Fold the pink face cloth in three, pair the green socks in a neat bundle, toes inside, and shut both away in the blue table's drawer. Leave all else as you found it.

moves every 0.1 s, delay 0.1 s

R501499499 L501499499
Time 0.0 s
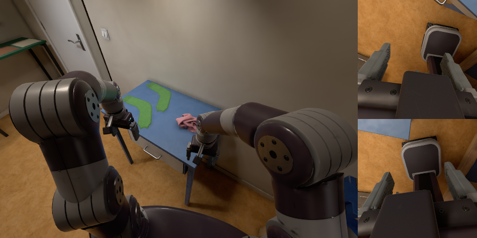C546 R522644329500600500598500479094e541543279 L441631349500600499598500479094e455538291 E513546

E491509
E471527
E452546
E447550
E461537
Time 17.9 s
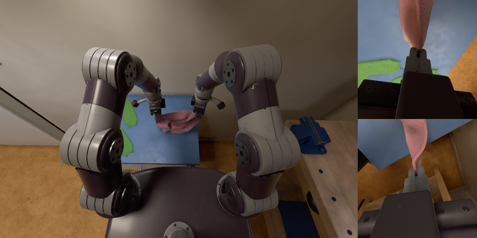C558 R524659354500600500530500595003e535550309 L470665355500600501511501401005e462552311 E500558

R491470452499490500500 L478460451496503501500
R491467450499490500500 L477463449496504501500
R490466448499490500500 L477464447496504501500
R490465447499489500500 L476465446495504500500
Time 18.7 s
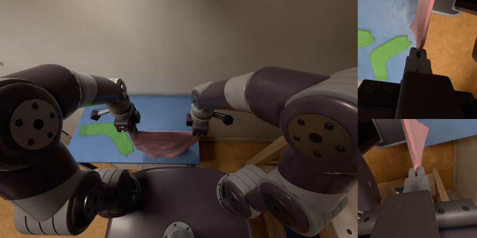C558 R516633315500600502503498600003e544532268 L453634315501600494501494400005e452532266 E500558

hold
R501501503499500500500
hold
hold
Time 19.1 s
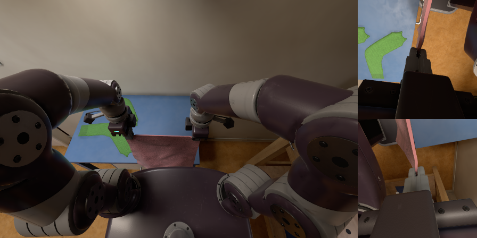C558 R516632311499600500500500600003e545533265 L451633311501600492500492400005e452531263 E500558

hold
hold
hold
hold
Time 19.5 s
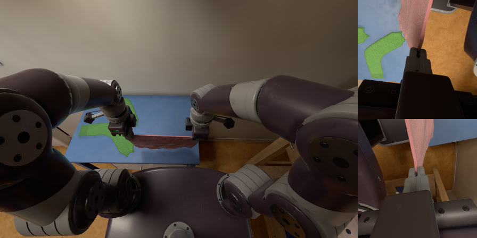C558 R516632312499600500500500600003e545533266 L451633312501600492500492400005e452531264 E500558

hold
hold
hold
hold
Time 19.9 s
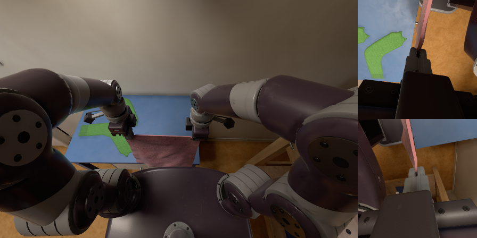C558 R516632311499600500500500600003e545533265 L451633311501600491500491400005e452531264 E500558

hold
hold
hold
hold
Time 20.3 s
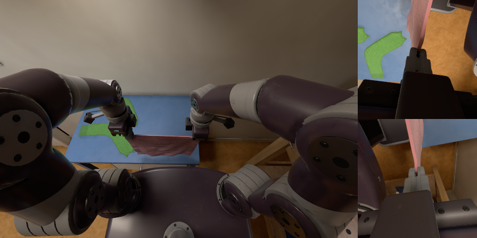C558 R516632311499600500500500600003e545533265 L451633311501600491500491400005e452531264 E500558

hold
hold
R501514515e488501522 L499514515504500500500
R502530530e477502545 L499530531507500500500e500500518
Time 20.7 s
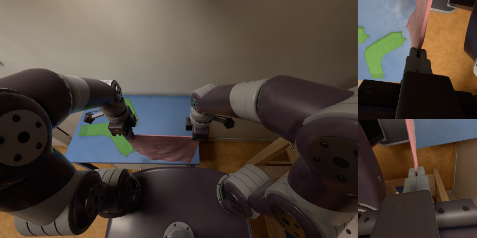C558 R516632311499600500500500600003e545533265 L451633311501600491500491400005e452531264 E500558

R502539539e483501534 L498538540506500501500e499508554
R501539540e479516553 L498539542504500501500e500502537
R502539539e486507534 L499538540e499516562
R502540537e483524554 L499538539e499521561
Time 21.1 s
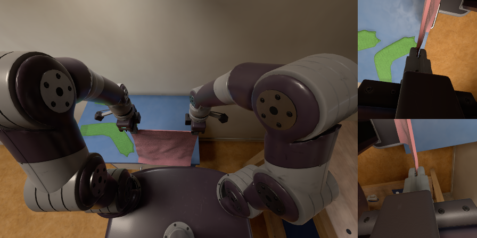C558 R516645325499600500500500600003e536536284 L451647325500600499500499400005e452535282 E500558

R502538537 L500538538
R502539538 L500539538
R502539537 L499538537
R502538536 L499537537
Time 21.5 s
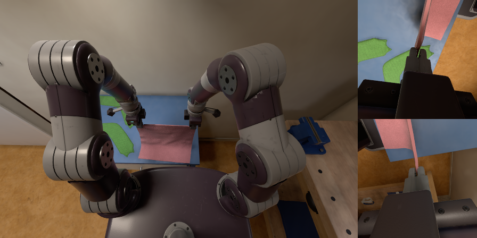C558 R516662341499600499500501600003e530547305 L451663340501600499500499400005e451546305 E500558

R502538537 L500537538
R502538537 L500537538
R502538537 L500538538
R502538537 L499538538
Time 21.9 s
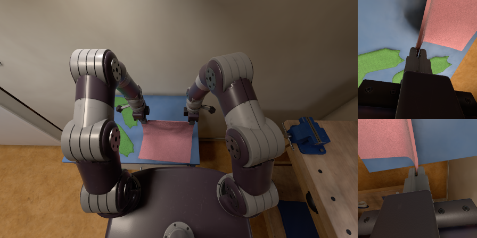C558 R516678356500600499500501600003e528563320 L451679356501600499501499400005e451561322 E500558

R502539537 L499537538
R502538537 L499537537
R502536535 L500535536
R502532532 L500532533
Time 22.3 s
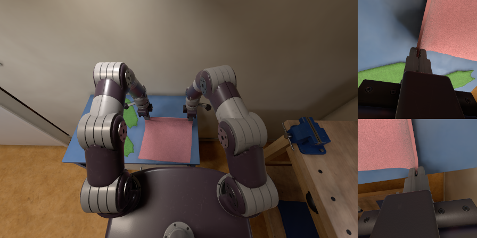C558 R516694371500600499500501600003e527581331 L451695371501600499501499400005e451579333 E500558

R502527526 L499526528
R502521520 L499519521
R502511511 L499510511
R502504504 L500503504
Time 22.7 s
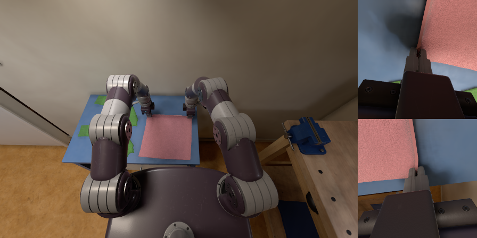C558 R516705382500600499500501600003e528597336 L451707382501600499501499400005e451595338 E500558

R502500500
hold
R502497497 L499497498
R500487484500501500500 L498486487500502500500
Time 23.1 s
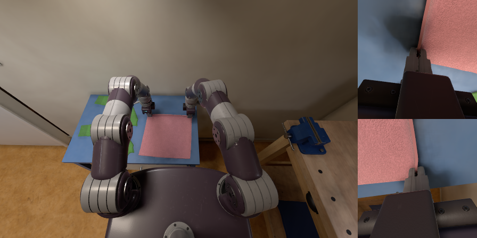C558 R516706384499600500500500600003e528599337 L451707384501600500501500400005e451596339 E500558

R499475470500503500500 L497475473500504500500
R498469460500504499500 L496469464501504501500
R497472456500504499500 L496472461500503501500
R497485454 L496485459500503501500
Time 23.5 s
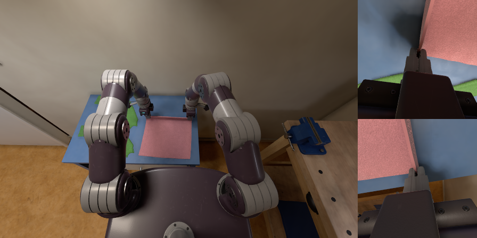C558 R515699374499600501503499600003e527586333 L450700375501600500497500400005e451584334 E500558

R497500453 L496500459
R497513454498501499500 L496514460499501500500
R497520457 L496521463
R498524465 L497524470
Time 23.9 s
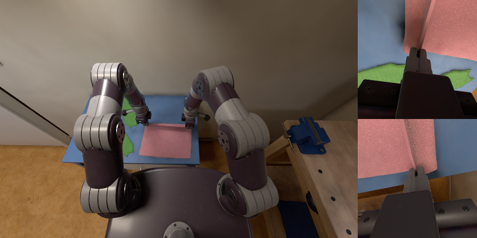C558 R513697356500600501506499600003e524577327 L449698359501600501494501400005e450576330 E500558

R499523474500500500516 L498523477500500501514
R500515483 L499514486
R501505490 L500504492
R500499495 L500499496
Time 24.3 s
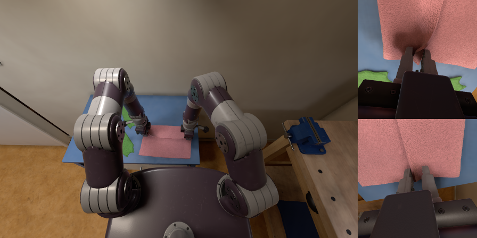C558 R513706345500600500506500600019e520582326 L448707349500600500494500400019e449581331 E500558

hold
hold
hold
hold
hold
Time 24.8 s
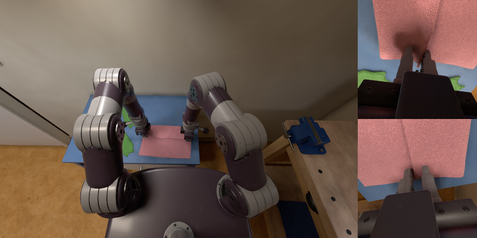C558 R513706344500600500506500600019e520582326 L448707349500600500494500400019e449581331 E500558

hold
R501481495500500500505 L500480494500500500506
R500465487500500500510 L500464487500500500510
R499467467 L498468468
R498483449500500500504 L496484450500500500504
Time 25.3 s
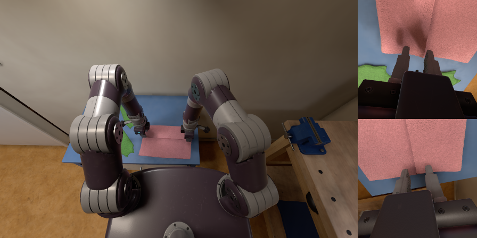C558 R513699342500600500506500600029e521575322 L448700346500600500494500400029e449574327 E500558

R498495448e493492488 L495495448e494491480
R498500456 L495500456e494497485
R499502462 L496503461e494501494
R500501470 L498502469
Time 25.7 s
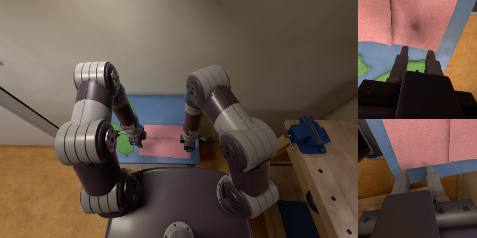C558 R512694324500600501507499600033e516568316 L446695328500600501494501400033e447568321 E500558

R500500483 L500501482
R501499493
hold
hold
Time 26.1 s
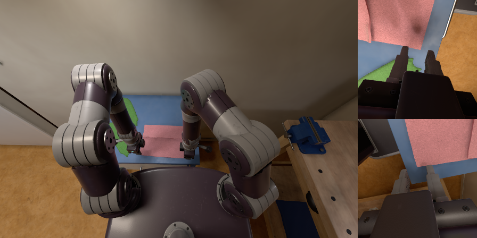C558 R512695316500600500507500600033e514568313 L446696320500600500494500400033e446569320 E500558

L500499499
R500501499 L500500499
R500512501500499500500 L501511498500499500500
R500524503500498500500 L502524499500498500500
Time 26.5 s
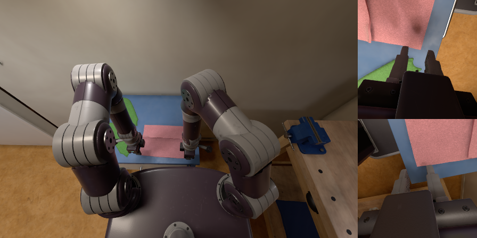C558 R512695316500600500506500600033e514568312 L446696320500600500494500400033e445569320 E500558

R500528503500498500500 L502528500
R500525502 L501525500
R500518500 L501518498
R501511499 L501511498
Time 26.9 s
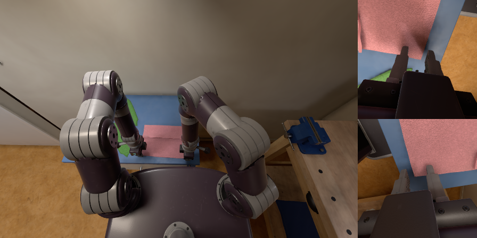C558 R511706317500600499504501600033e511579317 L446707320500600500496500400033e445579325 E500558

R501504499 L501504499
R501502499
hold
hold
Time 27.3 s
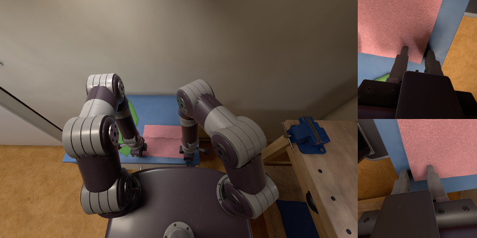C558 R511709318500600501504499600033e511582319 L446709320500600501496501400033e445582327 E500558

R501502501499500500489 L501503501499500500489
R501502504499500500478 L501502503499500500478
R501502505 L501502504
R501502504499500500494 L501502504499500500494
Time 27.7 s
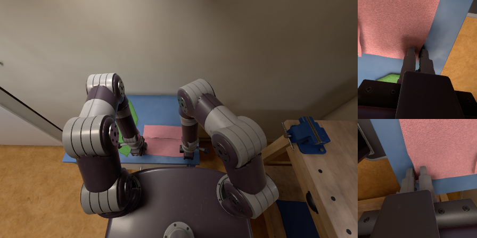C558 R511708319500600500504500600011e511582319 L446709321500600501496501400011e445582327 E500558

R501502505500500500494 L501501506499500500494
R502503505 L501501506
R501502505 L500500505
R501498504 L500497504
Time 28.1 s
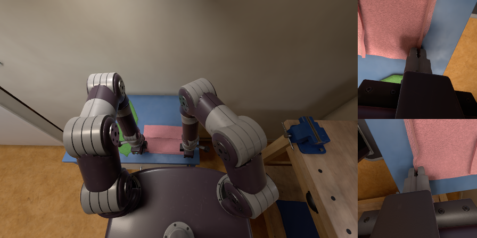C558 R512708321500600500504500600004e512582320 L447709323501600500496500400004e446582327 E500558

R501485505 L500483505501500500490
R501473506 L501471506
R501477503 L501476503
R501490500 L501490499
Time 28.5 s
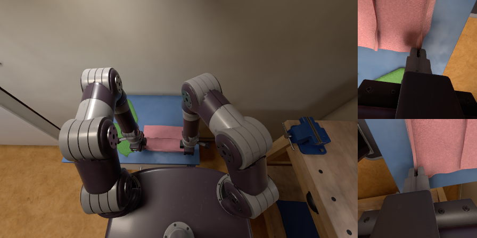C558 R512701322500600500504500600004e514576318 L447701325501600501496501400004e446575324 E500558

hold
L500499501
hold
hold
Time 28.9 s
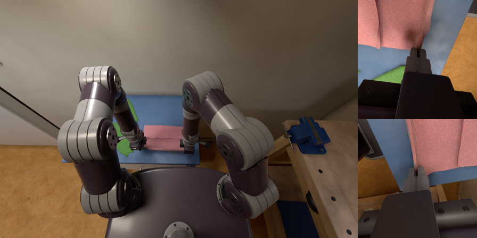C558 R512701323500600500504500600004e515574317 L447701325501600500496500400004e446573323 E500558

hold
hold
L501499500
hold
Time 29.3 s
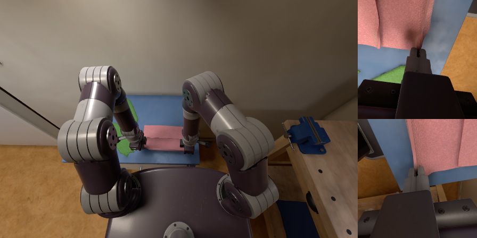C558 R512701323500600500504500600004e515574317 L447701325501600501496501400004e446573323 E500558

hold
hold
R501487512500498500500 L501487510500498500500
R502475524500497500500 L501476521499497501500
R503472533500497500500 L502472529499497500500
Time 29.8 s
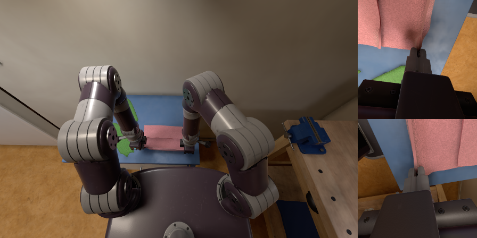C558 R512699324500600500503500600004e516572317 L447699327501600501497501400004e447571323 E500558

R503477535 L503476531500498500500
R503488538500498500500 L504487534500498500500
R503500540 L503499536
R503511539 L502511537
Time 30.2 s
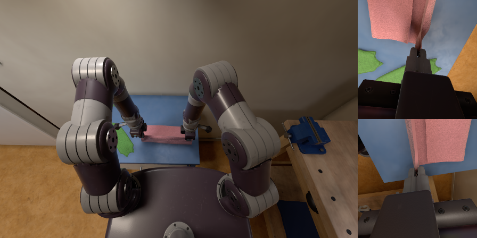C558 R512690339500600500500500600004e521566319 L447690340500600500500500400004e448565321 E500558

R503517537 L502517535
R502521535 L502520532
R502521532 L502520529
R502521525 L502520523
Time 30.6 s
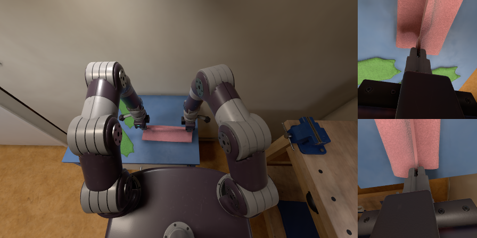C558 R513696354500600499499501600004e524576326 L448696355500600499500499400004e449574328 E500558

R502520518501500500515 L502519517501499500515
R502512511 L501512510
R501504506 L501503506
R500499502
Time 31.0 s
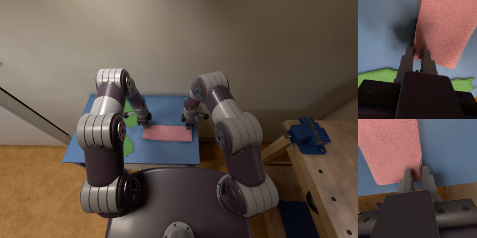C558 R514704363500600499499501600019e524585331 L449704362500600499501499400019e450583332 E500558

hold
L500499499
hold
hold
hold
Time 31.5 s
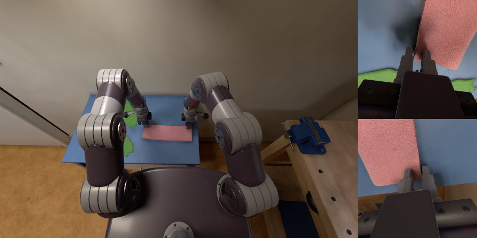C558 R514704364500600500499500600019e524586331 L449704363500600500501500400019e450583333 E500558

R501482502500500500505 L501482502500500500506
R504466504500503500509 L501466504500498500510
R516462499500514500500 L500462502501488500500
R530471491500527500503 L499471495500477500500
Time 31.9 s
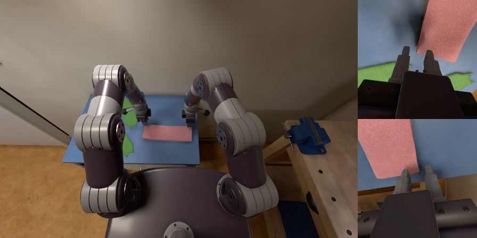C558 R515695365500600500503500600028e525580330 L449696365500600500504500400029e450578331 E500558

R540480486500536500500 L498479492500470500500
R544486484500540500500 L498485491499467500505
R544489483500541500500 L498488491499466499500
R544489483499541499505 L498489490500466499500
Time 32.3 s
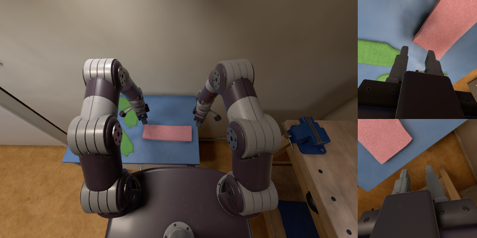C558 R531688360499600501552500586031e535570327 L448687362500600500546500411034e449570327 E500558

R545489482499541499500 L498489490500466500500
R542489483499539499500 L498489490500469500500
R527493489500525499500 L499492494500480500500
R510497495500510499500 L499497497500492500503
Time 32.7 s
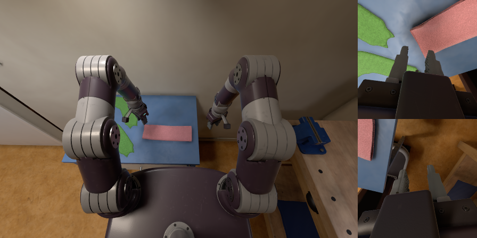C558 R548684354499600500589501546036e547564323 L447683359500600501580500441034e448565324 E500558

L499500499499499500500
hold
hold
R501499499
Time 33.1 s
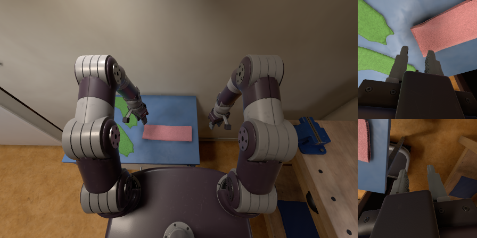C558 R549683353500600500591500542036e548563322 L447683358500600500582500443034e449565323 E500558

hold
hold
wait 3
B500502500
B500508500
